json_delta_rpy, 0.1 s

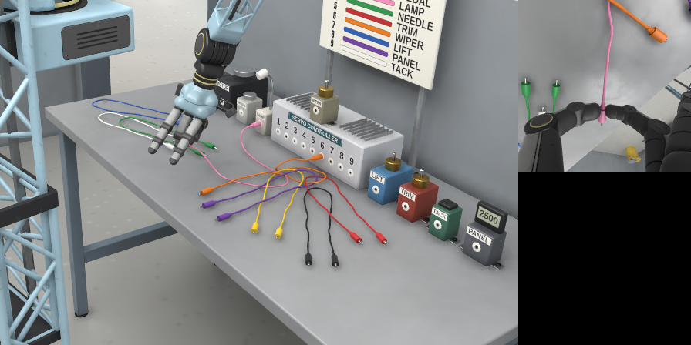R 520 148 71, -20 18 -96, -92 -38 12, 6, tips 0 -18 157, 30 124 158, 0 11 159, -30 126 156. Camera -596 -1159 866, 65 61 -45, 70 -72 4

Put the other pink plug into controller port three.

{"arm": {"position": {"x": 11.1, "y": -6.1, "z": 0.5}, "rotation": {"roll": 0.0, "pitch": 0.4, "yaw": -7.7}, "grip": 0.00}}
